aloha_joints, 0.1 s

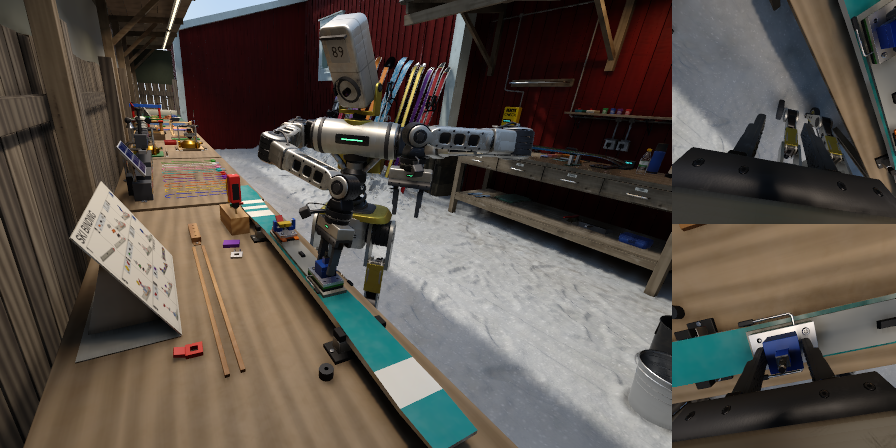R joints 87 -6 -102 61 -97 83 114, 499 51 115, 13 -14 -98, -71 -71 0, 49. L joints 106 64 -96 132 -79 92 -112, 322 222 234, 0 0 -100, 1 -100 0, 50. Torso joints 459. Base. Camera 1209 271 515, -90 -25 -36, -29 95 6
[1.852, 1.112, -1.680, 2.297, -1.381, 1.597, -1.956, 0.46, 1.525, -0.100, -1.774, 1.073, -1.695, 1.454, 1.988, 0.45, 0.459, 0.000, 0.000, 0.000]

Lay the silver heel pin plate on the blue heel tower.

[1.852, 1.112, -1.680, 2.297, -1.382, 1.597, -1.955, 0.46, 1.546, -0.095, -1.761, 1.086, -1.682, 1.472, 1.989, 0.45, 0.459, 0.000, 0.000, 0.000]
